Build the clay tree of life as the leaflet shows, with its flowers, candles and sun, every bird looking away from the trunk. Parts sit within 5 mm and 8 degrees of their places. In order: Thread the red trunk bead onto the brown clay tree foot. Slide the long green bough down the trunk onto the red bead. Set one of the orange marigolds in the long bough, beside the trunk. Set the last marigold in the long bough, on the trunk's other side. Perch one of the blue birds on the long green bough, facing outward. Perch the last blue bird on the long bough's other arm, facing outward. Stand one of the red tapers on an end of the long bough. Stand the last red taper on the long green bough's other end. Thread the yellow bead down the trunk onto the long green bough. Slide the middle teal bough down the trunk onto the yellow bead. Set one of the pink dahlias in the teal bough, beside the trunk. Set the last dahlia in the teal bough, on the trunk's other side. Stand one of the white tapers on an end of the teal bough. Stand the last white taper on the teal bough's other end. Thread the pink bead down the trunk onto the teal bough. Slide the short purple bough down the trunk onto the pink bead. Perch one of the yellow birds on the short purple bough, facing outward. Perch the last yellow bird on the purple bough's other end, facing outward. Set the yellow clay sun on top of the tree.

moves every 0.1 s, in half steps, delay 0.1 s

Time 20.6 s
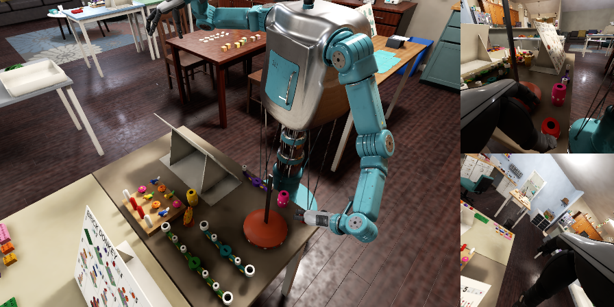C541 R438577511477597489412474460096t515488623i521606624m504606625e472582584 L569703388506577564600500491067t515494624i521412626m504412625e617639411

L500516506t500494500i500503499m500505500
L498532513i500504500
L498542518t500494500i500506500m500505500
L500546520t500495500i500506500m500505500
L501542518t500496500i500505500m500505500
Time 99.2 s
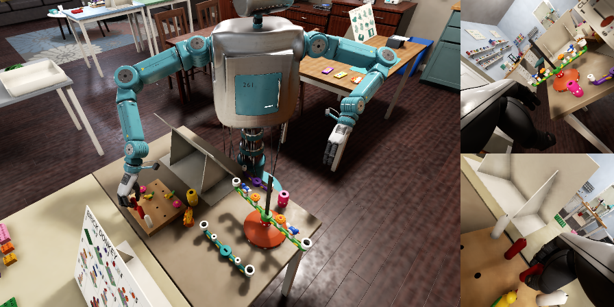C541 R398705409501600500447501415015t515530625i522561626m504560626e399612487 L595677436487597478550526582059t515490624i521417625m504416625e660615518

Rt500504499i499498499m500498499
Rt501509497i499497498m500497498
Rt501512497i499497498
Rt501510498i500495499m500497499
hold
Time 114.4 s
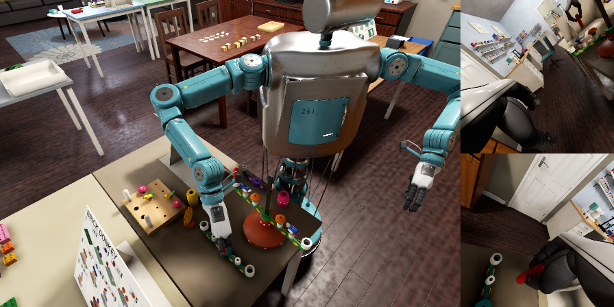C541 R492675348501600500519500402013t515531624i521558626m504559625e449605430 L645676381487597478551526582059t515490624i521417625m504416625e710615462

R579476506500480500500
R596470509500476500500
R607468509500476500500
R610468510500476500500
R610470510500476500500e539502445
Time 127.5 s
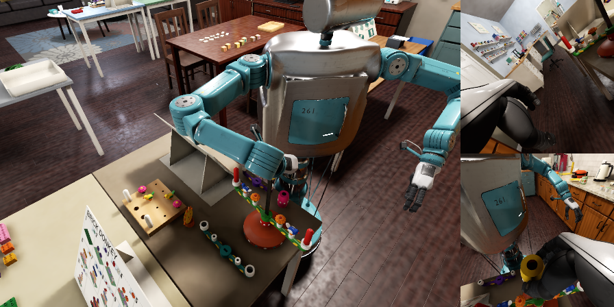C541 R530636386474576560597522514037t515519624i520569625m504572625e470599402 L645677381487597478551526582059t515490624i521417625m504416625e710615462

R500510500
R500510500
hold
hold
hold
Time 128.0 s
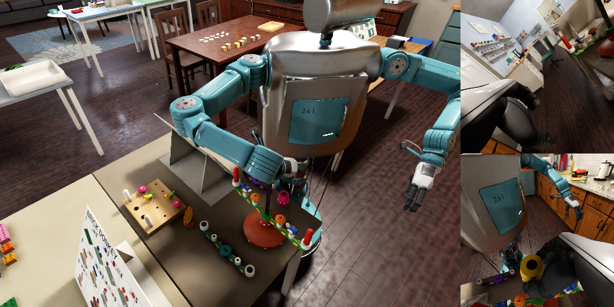C541 R530639386474576560597522514037t515519624i520569625m504572625e470600402 L645677381487597478551526582059t515490624i521417625m504416625e710615462

R500524500
R500552500
R500574500e504526499
R500586500i500482495m501491497e507532499
R501592501e510538499
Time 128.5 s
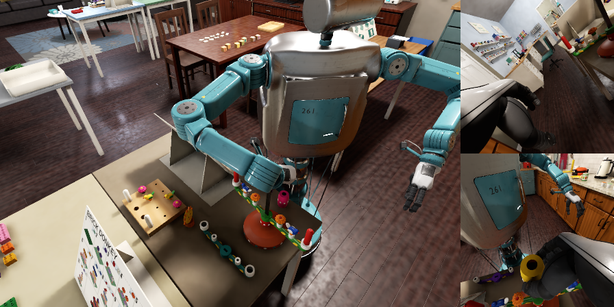C541 R530648386474576560597522514037t515519624i520569625m504572625e470604402 L645677381487597478551526582059t515490624i521417625m504416625e710615462

R501594501500500500500e513538499
R501594501e514538497
R501594501e517540497
R500590503e518540499
R500580503e520536500
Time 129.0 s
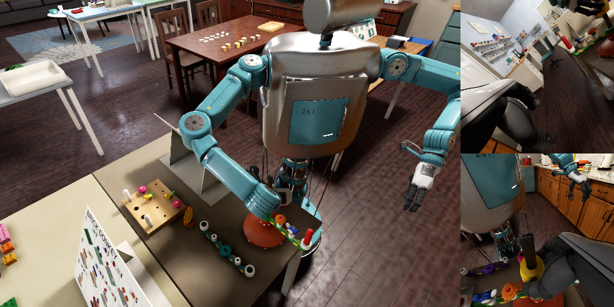C541 R530671386474575560596522514037t515519624i521569625m504572624e474614401 L645677381487597478551526582059t515490624i521417625m504416625e711615462

R501562501e517528500
R501544501t504526493i499483495
R501522501
hold
R500502503
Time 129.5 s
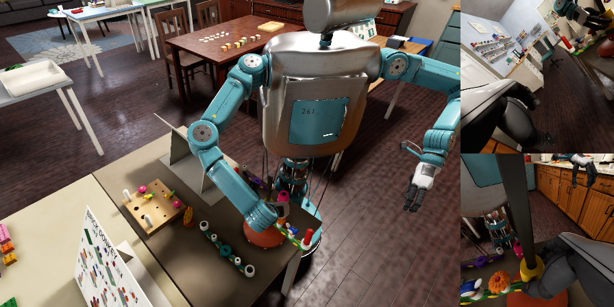C541 R530687386474576560596522514037t515519624i521569625m504572624e478621401 L645677381487597478551526582059t515490624i521417625m504416625e710615462

hold
Rt502520496i500487497m500494498 L500496500t500501500i500499500m501499500
R500500503t500507499i500496499m500498499 L500476494500506497500
Rt500499500i500501500m500501500 L500454489499514493500i500499500m500499500
R499498501t500499500i499501500m500501500 L502440479497530486500i500499500
R500494500t500499500i500502500m500502500 L502438467495544480500
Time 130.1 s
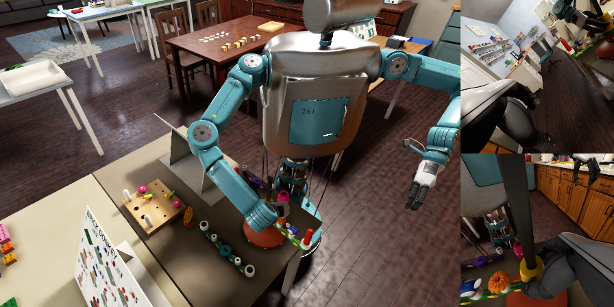C541 R530687386474576560597522514039t515517624i521570625m504573624e478621401 L645672379488597478556525579060t515491624i521416625m504416625e711612461

R504486493t500498500i500502500m500502500 L502440459490554479500
R509474483t500495500i500507500m500506500 L499446456489560477500
R510452473t500490500i500513500m500511501 L499452453485562479500
R512432469499502499500t500490500m500509501 L499456453480562480500
R507410468494510494500t500496500i500507500 L502458456479558481500
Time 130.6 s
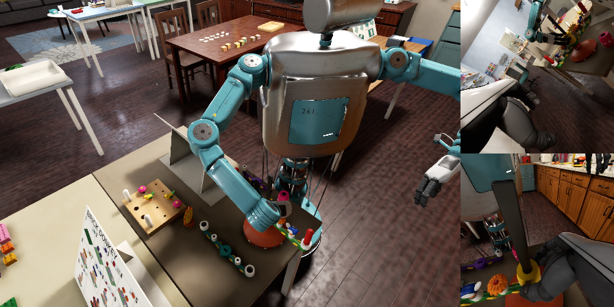C541 R531682383474576560597522514053t515511624i521578625m504580624e479619400 L645657369495596473589516542061t515491624i521415625m504415625e709614450

R502396473489516491500t500501500e462448510 L502462459480554486500
R495388480486522489500e449442519 L502470467485544490500
R490386484485524487500 L503478475487530493500
R486388489482526487500 L502488484493514496500
R483390494480526489500
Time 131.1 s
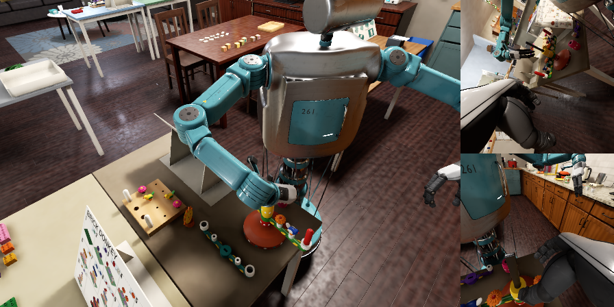C541 R532658377487582555599516500062t515508624i521585625m504585625e469606403 L645648359492592461600509500061t515491624i521415625m504415625e703618437

R482392496480528489500 L500500500
R480394497479530490500 L501500501500500500500
R479398498476534490500e453460558
R477400500475536491500e456464560
R476404501473538493500e461470560
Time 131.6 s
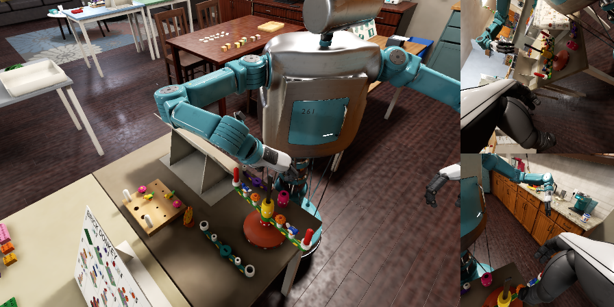C541 R528627374509593536595502469062t515508624i521585625m504585625e456596416 L646647358491591460600508496061t515491624i521415625m504415625e703618436

R476408504472538494500e465476562
R476412504468542495500e468478565
R477420505466544497500
R479432507469544500500
R483448505470540501500
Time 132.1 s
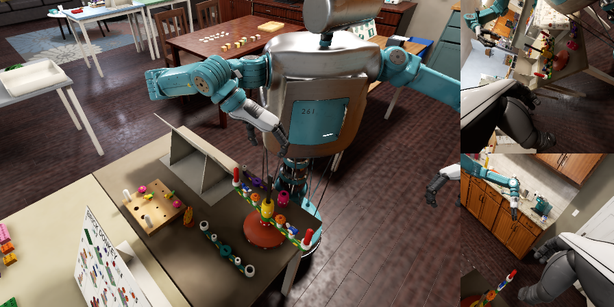C541 R522603374521598503577485438062t515508624i521585625m504585625e447589433 L646647358491591460600508496061t515491624i521415625m504415625e703618436

R487464504477532503500
R490476504484524501500
R494488503493512501500
R499496501497504500500
hold
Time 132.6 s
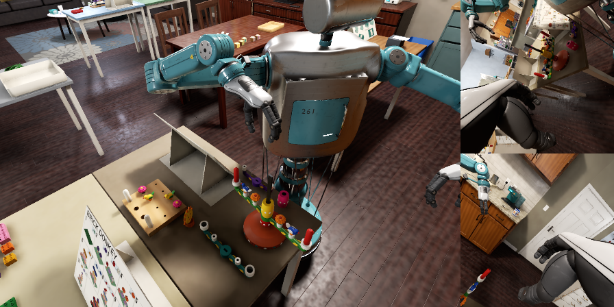C541 R518594375517597480559474424062t515508624i521585625m504585625e445588440 L646647358491591460600508496061t515491624i521415625m504415625e703618436

hold
hold
B500500496
B500501489
B500503481
B500504473
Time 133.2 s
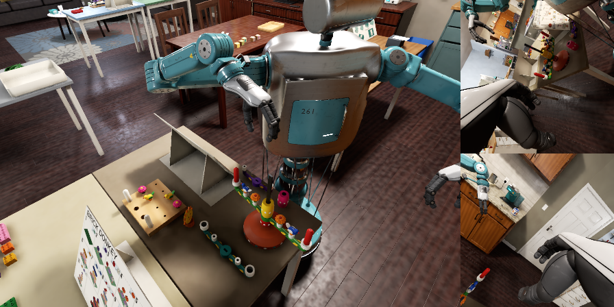C541 R517594375517596480558474423062t515508624i521585625m504585625e444588442 L644647357491591460600508495061t515491624i521415625m504415625e702618434

B500505465
B500506458
B500507452
B500508446
L500500500 B500509440
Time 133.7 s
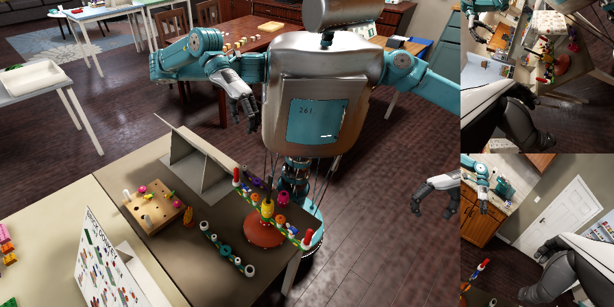C541 R506594385514596477547474416062t515508624i521585625m504585625e444588462 L629647349485591462598508481061t515491624i521415625m504415625e698618417

B500510435
B501511430
B501511426
B501511423
B501511421
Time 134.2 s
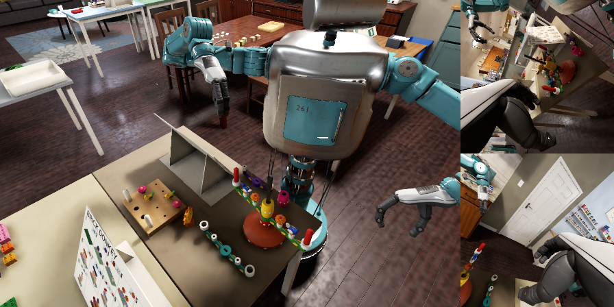C541 R491594405507596475524474406062t515508624i521585625m504585625e450588495 L601647339476591467590508456061t515491624i521415625m504415625e684618388

B501512419
B500512418
B500512418
B501512419
B501512420
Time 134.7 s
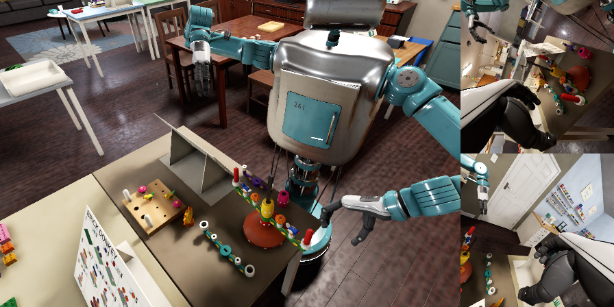C541 R479594435499596473494473404062t515508624i521585625m504585625e468588533 L564647338467591476572508431061t515491624i521415625m504415625e658618359

B501511422
B501511425
B501510429
B500510434
B500509439
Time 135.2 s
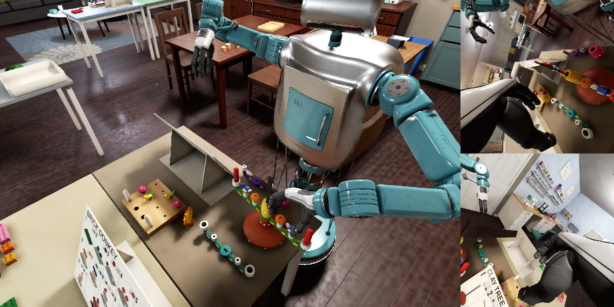C541 R477594464492596475466473410062t515508624i521585625m504585625e495588562 L530647347461591487549508413061t515491624i521415625m504415625e626618339

R500500500 B500508444
B500507450
B500507457
B501506464
B501504471
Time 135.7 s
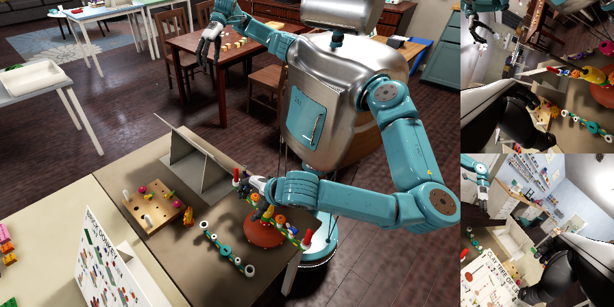C541 R481594485487596477448473419062t515508624i521585625m504585625e518588577 L509647360460591495530508405061t515491624i521415625m504415625e601618332

B500503478
B499502486
hold
hold
hold
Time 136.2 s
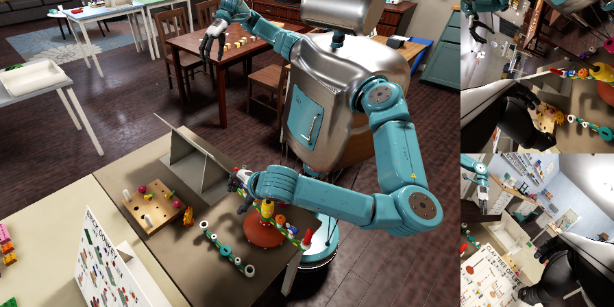C541 R483594492485596478443474423062t515508624i521585625m504585625e527588581 L502647365459591498523508403061t515491624i521415625m504415625e592618331

hold
hold
hold
hold
L521506499497504511500
L545514498496510527500
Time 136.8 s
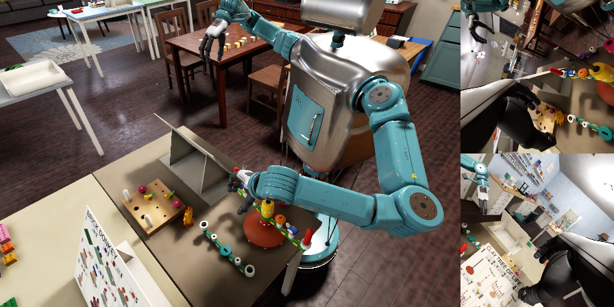C541 R483594491485596478443474422062t515508624i521585625m504585625e527588580 L502647365459591498523508403061t515491624i521415625m504415625e592618331

L567528496494512540500
L574538498494512548500
L564546499494512545500
L548554498495512538500
L534564495497514531500
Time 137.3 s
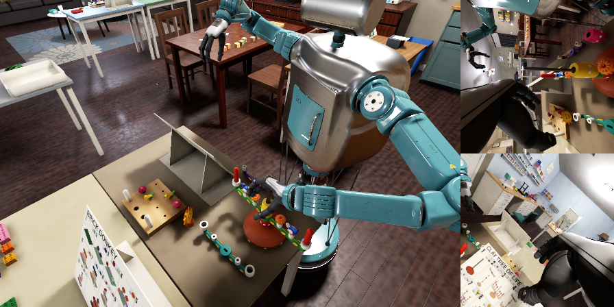C541 R483594491485596478443473422062t515508624i521585625m504585625e527588580 L516654364431572499511509401061t515491624i521415625m504415625e618608328

L511584492496518521500
L486602494494522508500
L459606495494522491500
L438600497493518479500
L424590496492516472500
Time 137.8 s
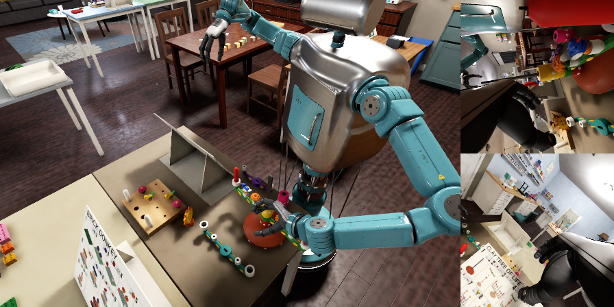C541 R483594491485596478443474422062t515508624i521585625m504585625e527588580 L516677363422562510493507400061t515491624i521415625m504415625e616623332

L421586496489514469500
L421582494489512472500
L424578494489510474500
L442566495490508482500
L463550497493506490500
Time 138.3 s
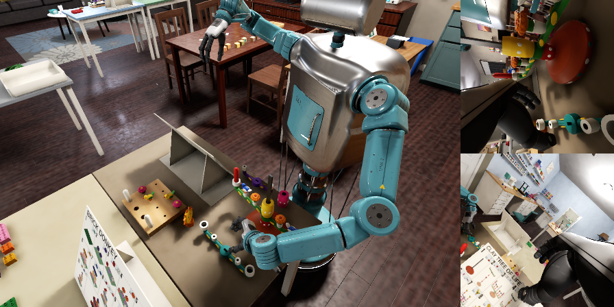C541 R483594491485596478443474422062t515508624i521585625m504585625e527588580 L497700362441580513480502402061t515491624i521415625m504415625e583639344

L484530496
hold
hold
hold
L500518500t500497500i500503500m500503500
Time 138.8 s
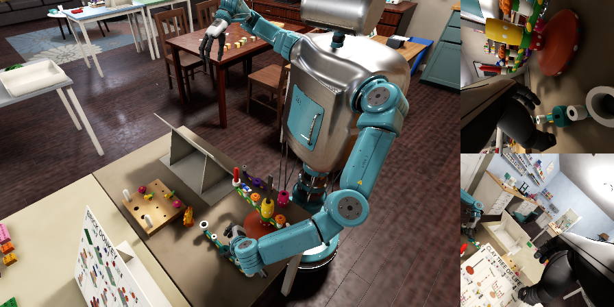C541 R483594491485596478443474422062t515508624i521585625m504585625e527588580 L492707362445583513478500403061t515491624i521415625m504415625e572640350

L499534499t500495500i500505500m500505500
L499544499t500495500i500505500m500505500
L497544497499498499500t500495500i500505500m500505500
L500534500t500496500i500505500m500505500
L500522500t500496500i500505500m500505500
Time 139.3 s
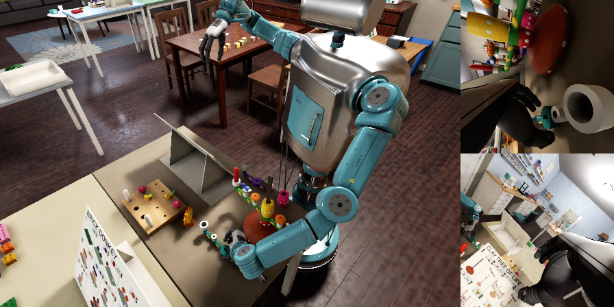C541 R483594491485596478443474422062t515508624i521585625m504585625e527588580 L492715362446583512478500402050t515486624i521421625m504421625e567642355

Lt500496500i500505500m500505500
Lt500496500i500505500m500505500
Lt500496500i500499500m500499500
Lt500496500i500498500m500498500
Lt500495499i500505499m500503499
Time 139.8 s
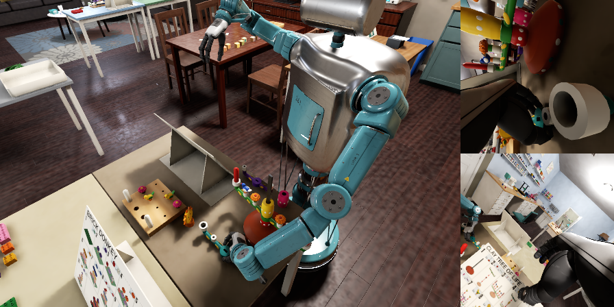C541 R483594491485596478443474422062t515508624i521585625m504585625e527588580 L492718361446583512479500402039t515480625i521426625m504426625e565642357

Lt501483496i500514497m500508498
Lt502472492i499520495m500512497
Lt503469490i499520494
Lt503469490i499521495m501512497
Li499521494
hold
Lt502469489
L500496500
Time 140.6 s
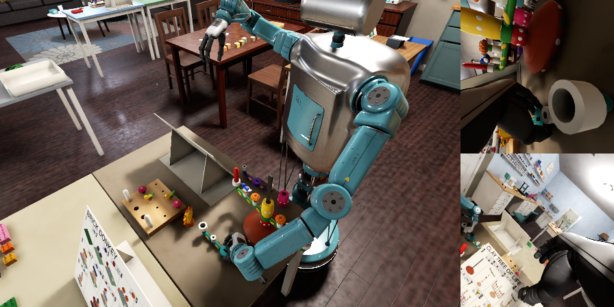C541 R483594491485596478443474422062t515508624i521585625m504585625e527588580 L492718362446583512479500402034t516478624i521429625m504429625e565642357

L500474500
L501444501e540486455
L506414503501500499500e551474441
L514392509503500497500e554466441
L521382510504502496500e553460445
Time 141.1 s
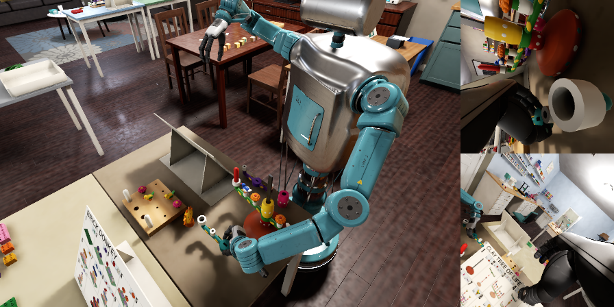C541 R483594491485596478443474422062t515508624i521585625m504585625e527589580 L492705362446584511479500402034t516478624i521429625m504429625e572639349

L525380512504502496500e544456451
L531382514504502496500e541456457
L535382516504502496500e541454462
L542386517504502496500e540454466
L546388519504504496500e541456471
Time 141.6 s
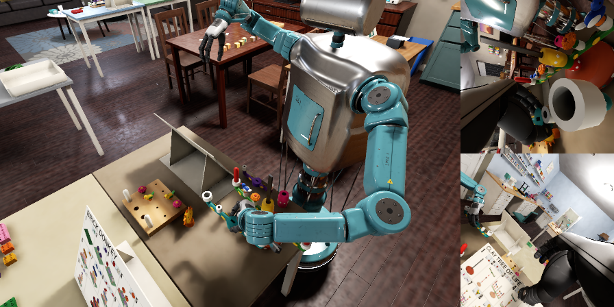C541 R483594491485596478443474422062t515508624i521585625m504585625e527588580 L501674366450586514478503402034t516478624i521429625m504429625e585628337

L551390523504504499500e541456474
L556396529503506500500e544454476
L560402536500506503500
L565408543499506504500
L569424553497506506500
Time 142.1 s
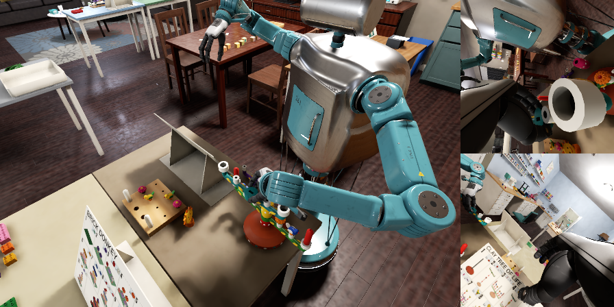C541 R483594491485596478443474422062t515508624i521585625m504585625e527588580 L514650372451586516475504403034t516478624i521429625m504429625e597616329

L567442557499506507500
L553470551499504507500
L534494540
L514504523500502503500
hold
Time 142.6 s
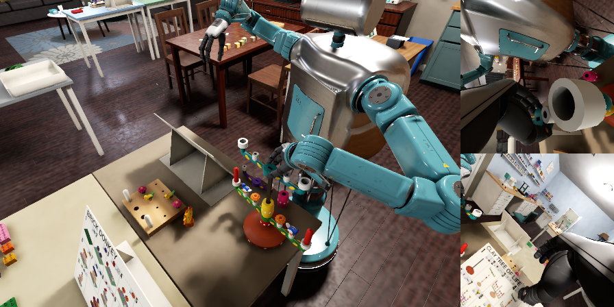C541 R483594491485596478443474422062t515508624i521585625m504585625e527588580 L529638386447584515472500404034t516477624i521429625m504429625e608608327

hold
L500498500
hold
L501500499500502500500
L504502499500506500500
L504506499500506500500t501469490i500521494m500512496
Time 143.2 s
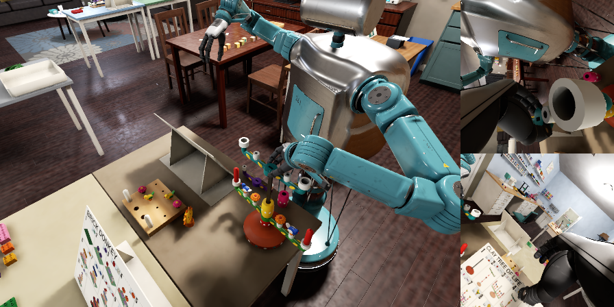C541 R483594491485596478443474422062t515508624i521585625m504585625e527588580 L530638386447583516470500405034t516478624i521429625m504429625e608608327

L503510497500506500500
L501510499
L501510499
L500510500
L500512500
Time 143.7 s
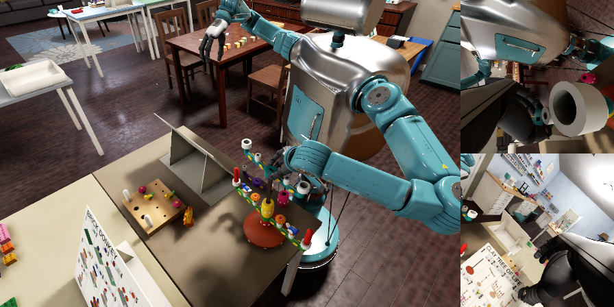C541 R483594491485596478443474422062t515508624i521585625m504585625e527588580 L530641386448583518467500406034t515478624i522429625m503429625e608608327

L500512500
L500510500
L500506500
hold
hold
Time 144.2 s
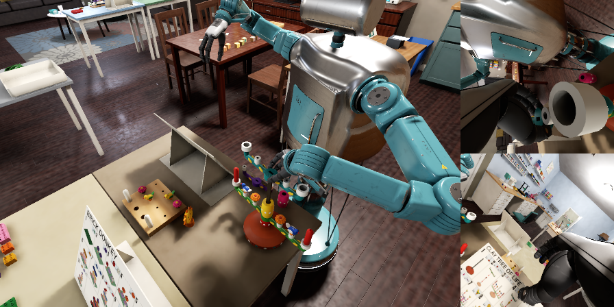C541 R483594491485596478443474422062t515508624i521585625m504585625e527588580 L530644386448583518467500406034t515478624i522429625m503429625e609609328

L501520501
L500542500
L501562499
L500570500
L500576500
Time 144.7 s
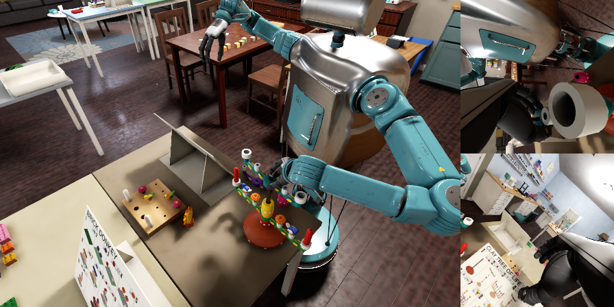C541 R483594491485596478443474422062t515508624i521585625m504585625e527588580 L530654386448583518467500406034t515478624i522429625m503429625e609611328

L500576500e497520506
L501572499e496516504
L501562499
L500546500
L500532500
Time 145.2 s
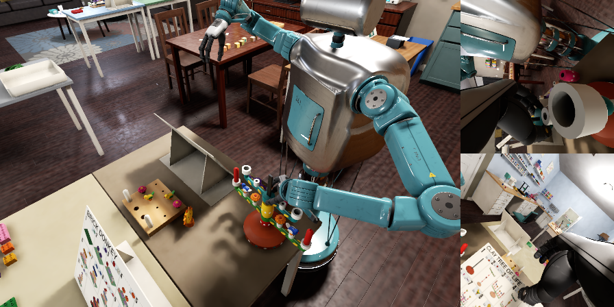C541 R483594491485596478443474422062t515508624i521585625m504585625e527589580 L530672385448583518467500406034t515478624i522429625m503429625e609617329

L500516500499500499500
hold
hold
L500500500500498500500
L500500500500496500500
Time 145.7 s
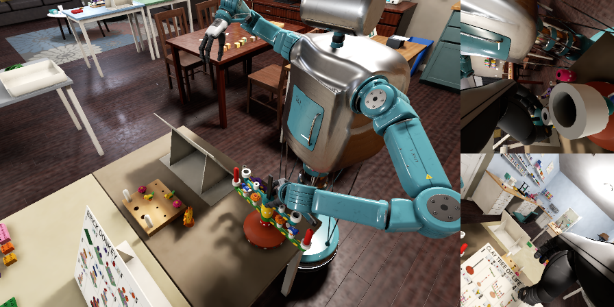C541 R483594491485596478443474422062t515508624i521585625m504585625e527588580 L530675386448584518467500406034t515478624i522429625m503429625e608619330

L501500501500496500500
L501500501500496500500
L500500500
hold
hold
R501512524503494500500t500501500 Lt501484497i499510498m501507498
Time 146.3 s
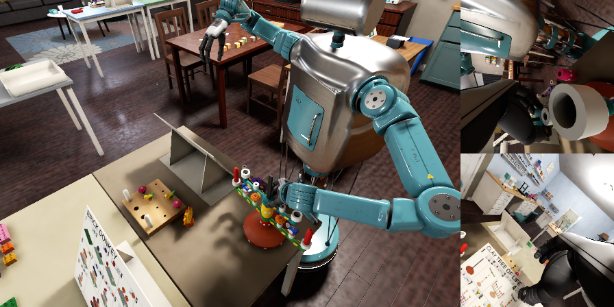C541 R483594491485596478443474422062t515508624i521585625m504585625e527589580 L530675386448584517470500405034t515478624i522429625m503429625e609618330

R504526550504486501500t500512500i500493500m500496500 L500498500t499500500i500501500m500501500
R508540576507482501500t500503500i500498500m500498500 Lt500501500i500499500m500499500
R509550592510478502500t500508500i500495500m500497500 L500494500t500501500i500498500m500498500
R510556599511476503500t500498500i500499500 L506484497t500501500i500498500m500498500
R510558602511476503500i500499500 L516470496t500502500i500497500m500497500
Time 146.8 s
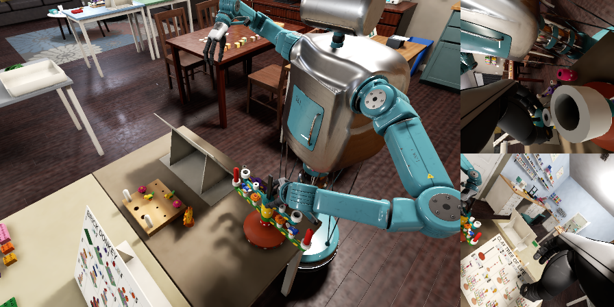C541 R485601503486597480451476416053t515514624i521581626m504582625e540593587 L530675386448584517470500405038t515481625i522428626m503427626e609618330

R509558603513478502500i500501500 L526450492500498500500t500507500i500492500m500492500
R509558603513478502500e556518512 L530428490500496500500t500510500i500490500m500490500
R509558603514478500500 L526410489501484493500t500507500
R508558602516478502500 L520398489503472489500
R508558602518478502500 L511396489504462484500
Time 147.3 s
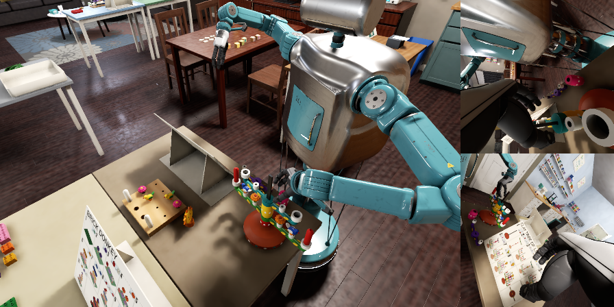C541 R488617533488599488472485405053t515513624i521581626m504581625e558597591 L536659383448585514475500403057t515489625i522417626m503417626e616606328

R508556602518478502500 L503400486507456482500m501500500
R505552599518478502500 L494406486510450482500
R503550592518478502500 L486414486513448482500
R502540576516484502500 L479422487516444482500
R501528555510490502500 L475432486519440482500
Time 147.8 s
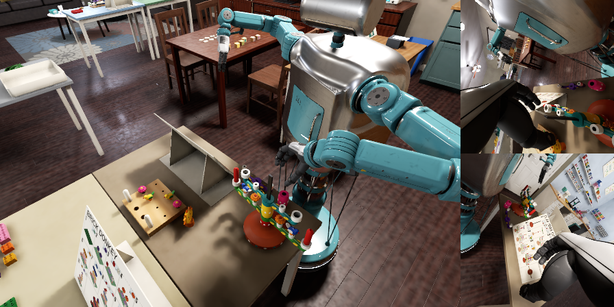C541 R490632560487599500492499400053t515513624i521581626m504581625e563597592 L537634379460591500516508402059t515490625i522416626m504416626e623594329

R500514528507496501500e500506500 L472442483520436483500
L469452483524434485500
L466466480527432488500
L466480480528432492500
R500500500 L469494483527436496500
